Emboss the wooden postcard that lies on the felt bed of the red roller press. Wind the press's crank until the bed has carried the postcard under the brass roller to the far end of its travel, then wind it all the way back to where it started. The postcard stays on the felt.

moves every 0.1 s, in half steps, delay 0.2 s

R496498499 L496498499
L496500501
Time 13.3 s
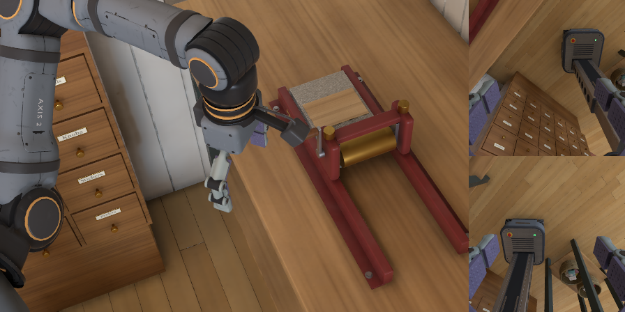C551 R488763231500600500457500410106e419734264 L487693396500600500457500410106e419647441

L501502504502500500500
L507510513504502499500
L515518524508502498500
L523530534512504498500
L533538544518504497500
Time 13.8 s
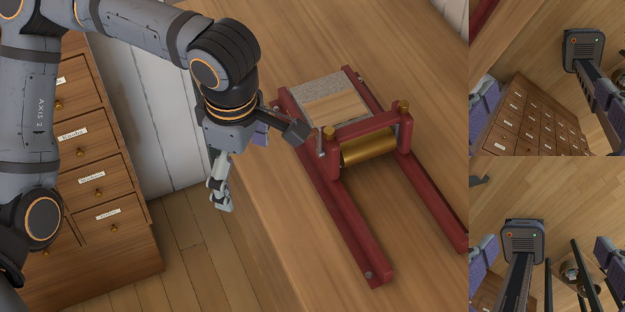C551 R488763231500600500457500410106e419734264 L487693396500600501457501410106e420647441

L541548553522504496500
L547556562524504495500
L552566569528506497500
L556576577532506496500
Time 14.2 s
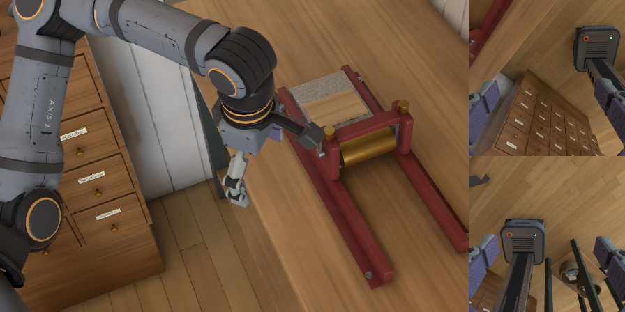C551 R488763231500600500457500410106e419734264 L493699403501600509455509411106e425652444

L557584583533506493500
L558592587535506493500
L555598591539506492500
L551604594542504494500
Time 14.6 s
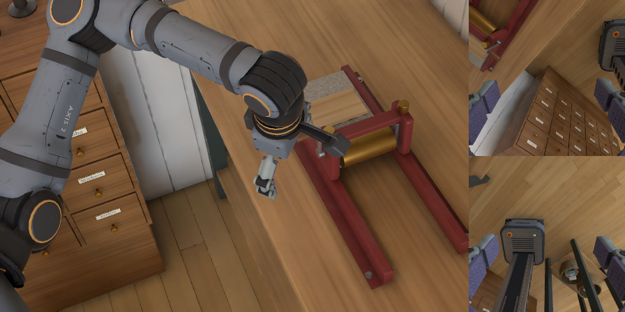C551 R488763231500600500457500410106e418734264 L503712416504597525453524415106e434662448

L542608592543504492500
L534610591543502492500
L521612588545502491500
L509612588547500491500e509618504
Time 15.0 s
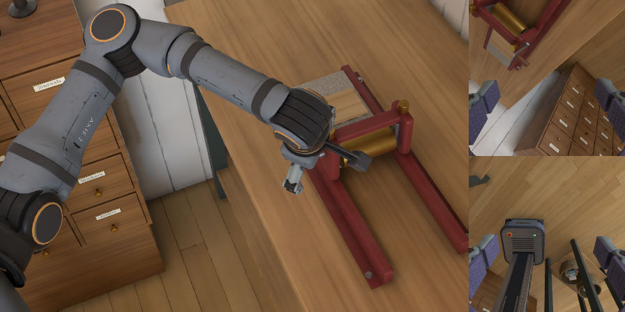C551 R488763231500600500457500410106e418734264 L514733433508587548451546425106e442685453

L496610582547498491500e495622505
L484602576547498489500e486626503
L475594568546498485500
L469584559546498483500
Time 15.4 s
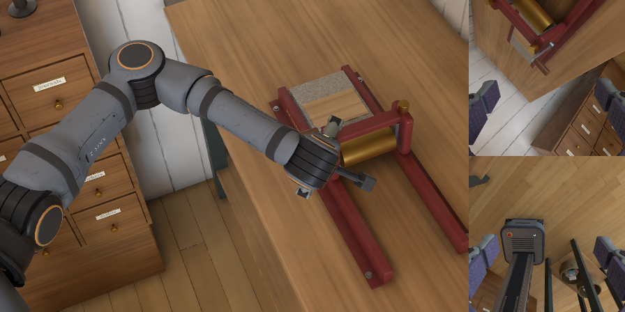C551 R488763231500600500457500410106e418734264 L517752448511572569455565440106e442706454

L463572552545498479500
L457562543544498475500
L456550537542500473500
L456540527539504472500
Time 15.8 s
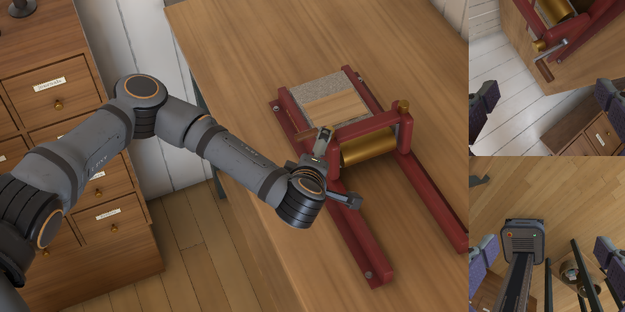C551 R488763231500600500457500410106e418734264 L514766457515553583461581456106e438719454

L457530521537506472500
L458522512535508473500
L456514506532508475500
L457508500530508478500
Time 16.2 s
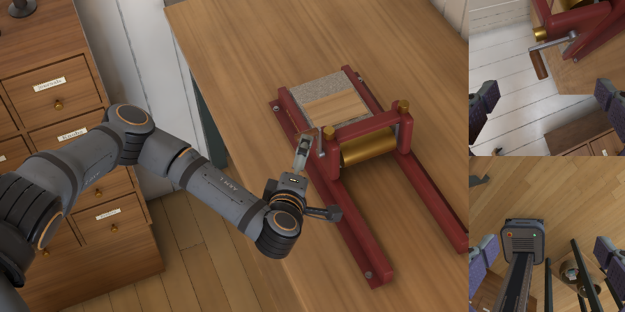C551 R488763231500600500457500410106e418734264 L506774463524526594477595479106e426736451

L459506498527508480500
L462504495523508483500
L466500494520508486500
L472498493516508489500
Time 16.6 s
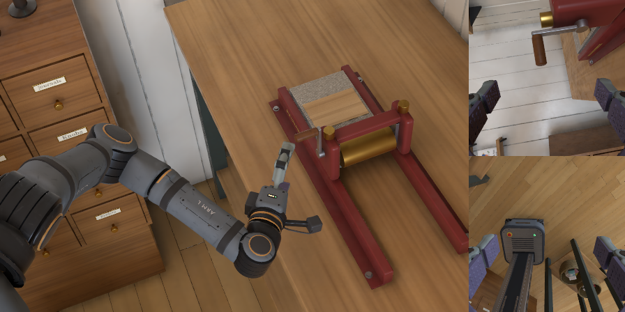C551 R488763231500600500457500410106e419734264 L500777463531506595490599497106e416744449

L476498492513506491500
L483498495509504494500
L489498496506502497500
hold
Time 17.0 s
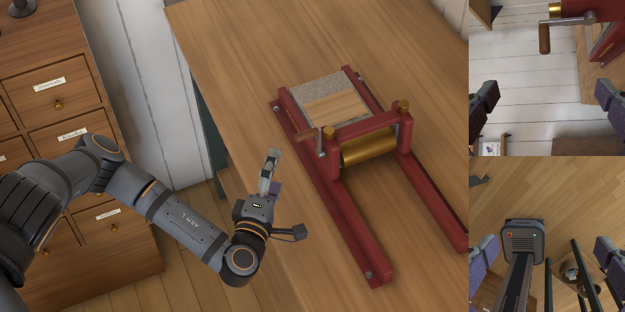C551 R488763231500600500457500410106e419734264 L495777462535495594496600506106e411746447

hold
hold
hold
hold
L494494499
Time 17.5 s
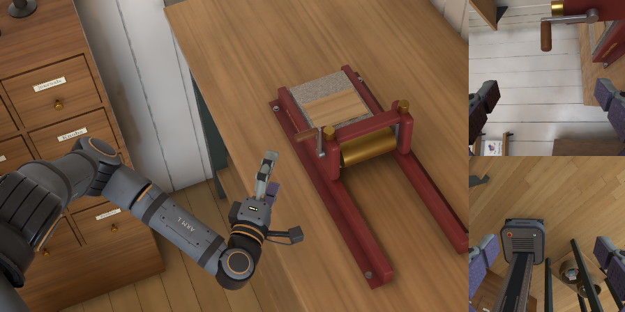C551 R488763231500600500457500410106e419734264 L495777462535494593497600508106e411747447

hold
L494494499
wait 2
L514496518500500500460
L531496535500500500460
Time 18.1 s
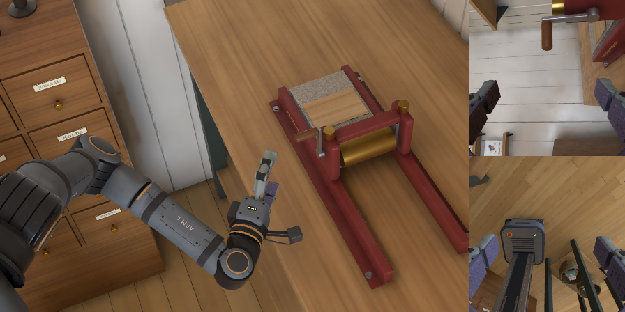C551 R488763231500600500457500410106e419734264 L494777462536494593497600508106e411746448

L552494555500500500460
L559496562500498500460
L557494562500500500460
L550496556500500500464
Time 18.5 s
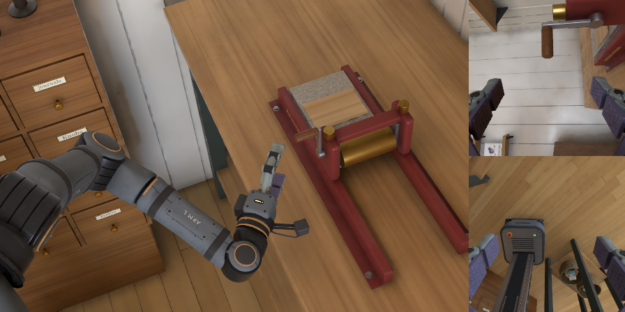C551 R488763231500600500457500410106e419734264 L499776466535493593497600508094e414745449

L537494544
R496498499 L525496532
L511494516
L503496507
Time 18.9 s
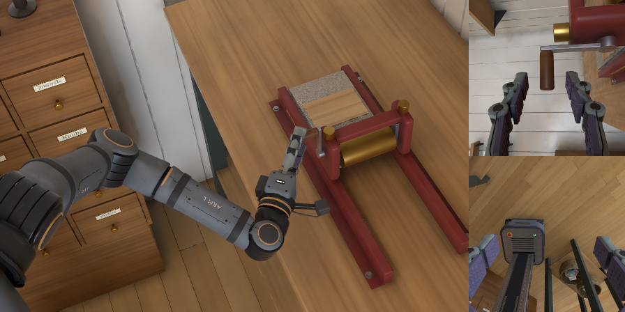C551 R488763231500600500457500409106e419734264 L509776477535493594497600509045e421743448

hold
L498498500500500500460
L498496498500500500460
L498496498500500500460
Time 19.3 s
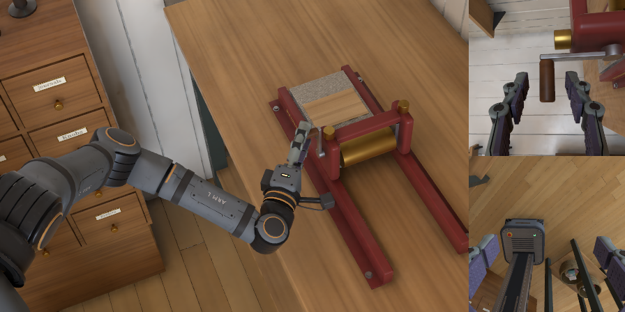C551 R488763231500600500457500410106e419734264 L510776479535493593497600509045e421743448

hold
L496496499500500500462
hold
hold
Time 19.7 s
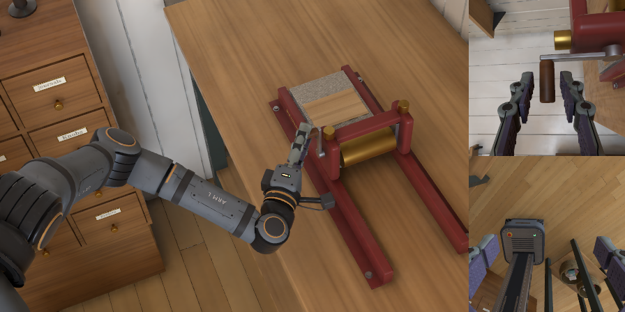C551 R488763231500600500457500410106e419734264 L511776479535493593497600508019e421743448

hold
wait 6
L499496486
L503498473498500498500
L511504451495500497500
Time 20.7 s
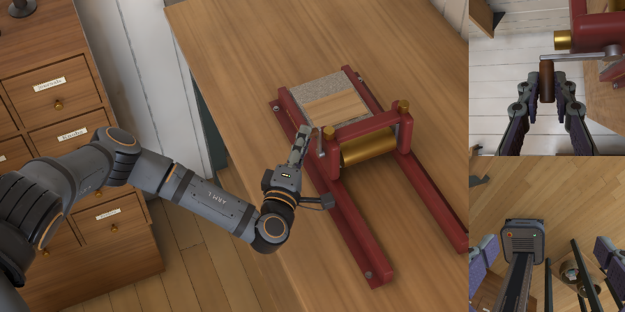C551 R488763231500600500457500410106e419734264 L511776479535493593497600508017e421743448

L516514436491500496500
L520534425485500495500
L522554424476500492500
L518578433467502488500
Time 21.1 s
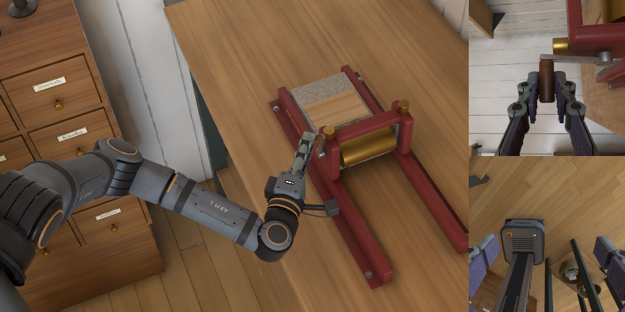C551 R488763232500600500457500410106e419734264 L513777473535494594498600507017e421748444

L513592451463502487500
L504602477460502485500
L494604501458500486500
L485600527461500487500
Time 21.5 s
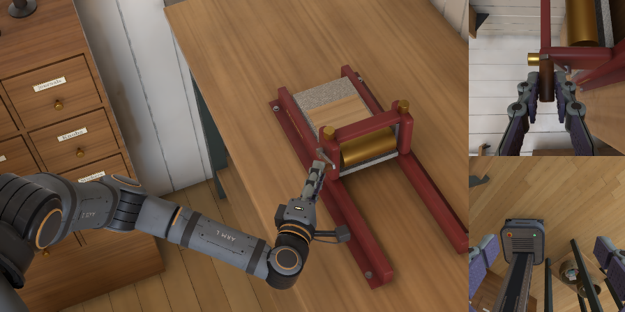C551 R488763231500600500457500410106e419734264 L516788462535506593503600492017e422758432

L479592547463500489500
L470574567469500490500
L467556582474500493500
L463532593
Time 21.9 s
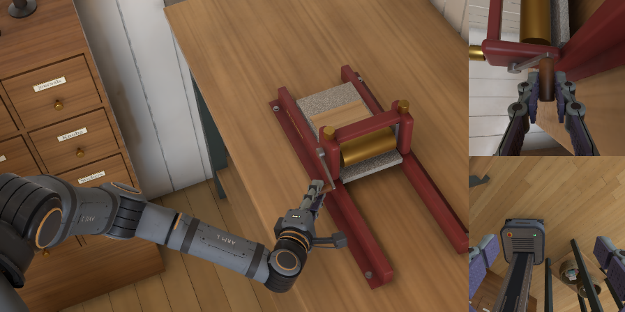C551 R488763231500600500457500409106e419734264 L515805465536523590511595471017e422759431

L460508599496498499500
L460478599507498503500
L463450591515498505500
L468422576524500508500
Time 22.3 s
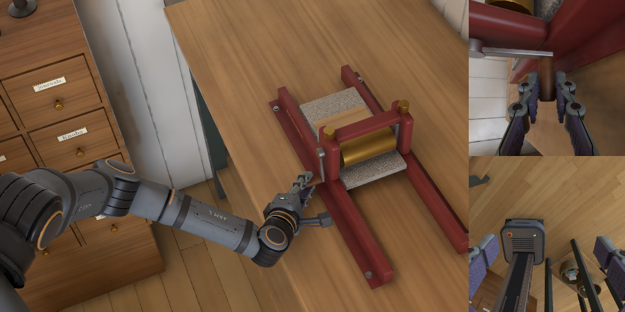C551 R488763231500600500457500410106e419734264 L510814480538532587513591461017e419753440

L476404556530500508500
L484392532536500509500
L492388512539500513500
L502388487539500513500
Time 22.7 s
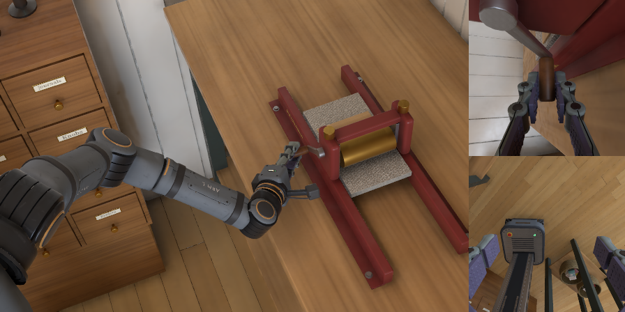C551 R488763232500600500458500409106e419734264 L504805495536524590509595471017e418742450

L510392466537500513500
L517404444534500510500
L524420426528500509500
L530442413522502506500
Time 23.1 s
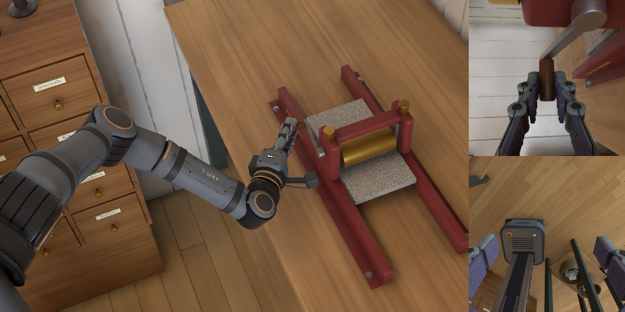C551 R488763231500600500457500410106e419734264 L505785494534504594501600495018e421733454

L532464404
L533490400502502500500
L533514400493502497500
L531540406482502493500
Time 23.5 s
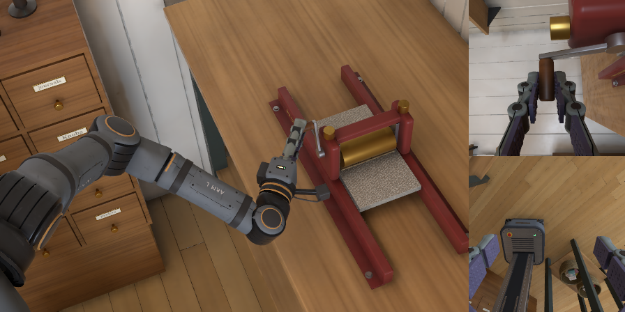C551 R488763231500600500457500410106e419734264 L510776480534494594497600507018e421744448

L527562417476502490500
L520584437467502488500
L512598459463502489500
L501606485459502488500
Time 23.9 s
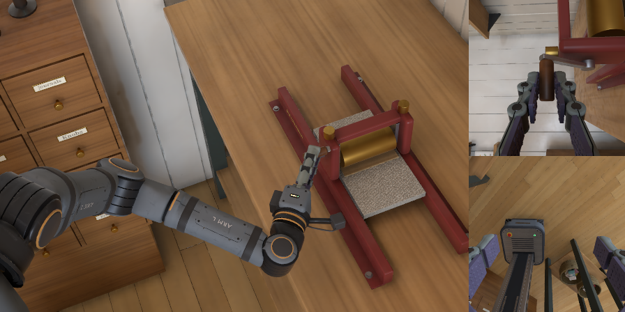C551 R488763231500600500457500410106e419734264 L515781466534499594500600501017e422754437

L494608511457500488500
L485600536458500486500
L476590556463500487500
L470572573471500489500
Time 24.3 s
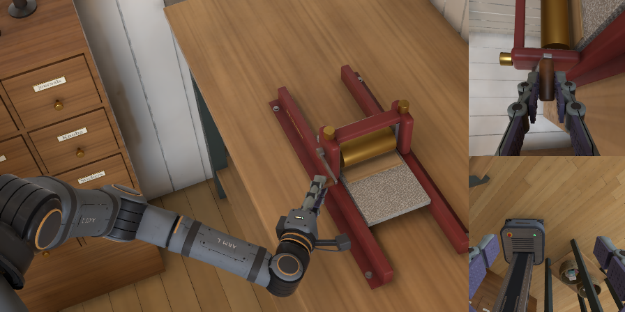C551 R488763231500600500457500410106e419734264 L516798461536516592507598480018e422760430

L464554587478498494500
L462526595
L460502599498498500500
L462472597509498502500
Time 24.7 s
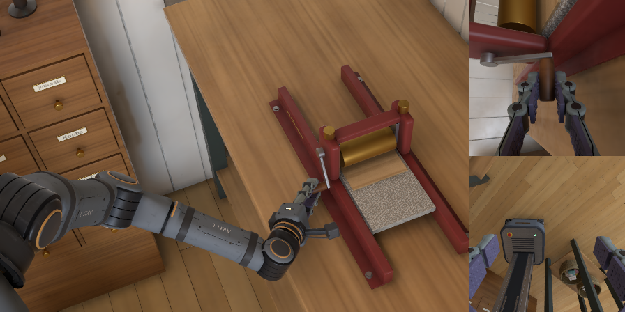C551 R488763231500600500457500410106e419734264 L512812474538532587513591461017e420754438

L465446590517498505500
L470420573526500507500
L476402556533500510500
L485392529535500512500
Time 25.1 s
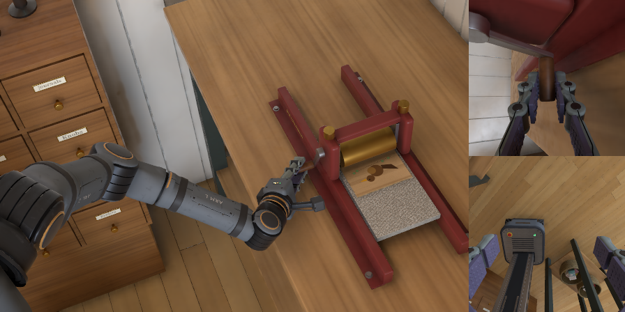C551 R488763232500600500458500409106e419734264 L506810491536528589511593466017e418745448

L493388507539500513500
L503388483539500513500
L511394463539500513500
L519408441534500510500
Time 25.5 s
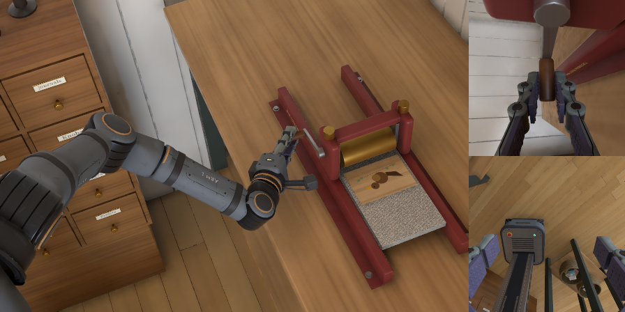C551 R488763231500600500457500410106e418734263 L504793497535512593504599485017e420735454

L525422428528500509500
L525446422519502504500
L525466428511502504500
L519484441
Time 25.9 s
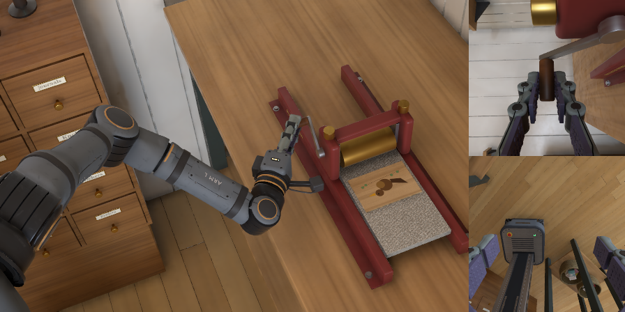C551 R488763231500600500457500410106e419734264 L507778487534497594498600504018e422737452

L512492459
L505496475
hold
hold
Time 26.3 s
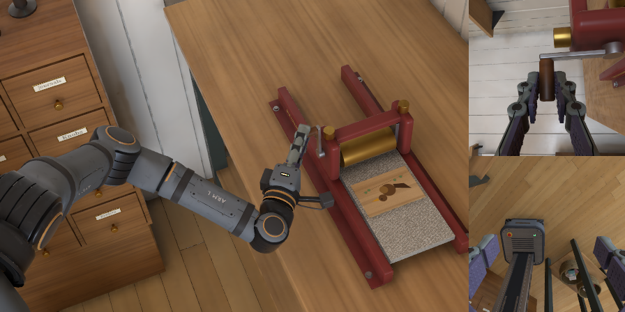C551 R488763231500600500457500409106e419734264 L510776479534494594496600508018e421743448

hold
hold
L496496501
R497500496 L491496514
